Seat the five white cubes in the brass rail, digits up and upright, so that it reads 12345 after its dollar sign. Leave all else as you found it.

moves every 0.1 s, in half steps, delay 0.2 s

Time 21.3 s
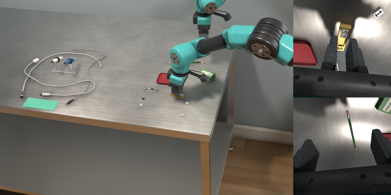C540 R536799703500600501485501401094 L500830644484599504461498408019

L423484483507524511500
L409490479508528513500
L403496477508528515500
L405506479508528517500
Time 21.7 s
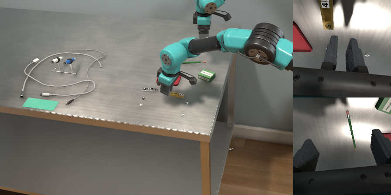C540 R536799703500600501485501401094 L487825641479597512448499414019

L407512479508528517500
L423514483506524515500
L442516487503518512500
L467514492503508508500
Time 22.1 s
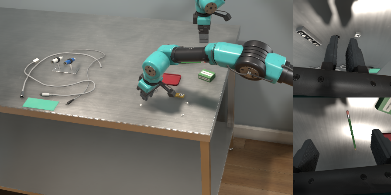C540 R536799703500600501485501401094 L466827637472593523432497427019

L486512498
L494504501500500502500
hold
hold
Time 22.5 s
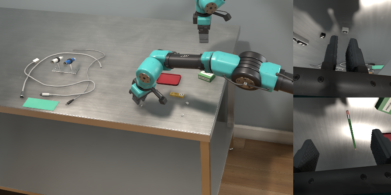C540 R536799703500600501485501401094 L460829635469592526428495431019

hold
L500506500500502500500
L500512498
L500514498500502500500
L500510500
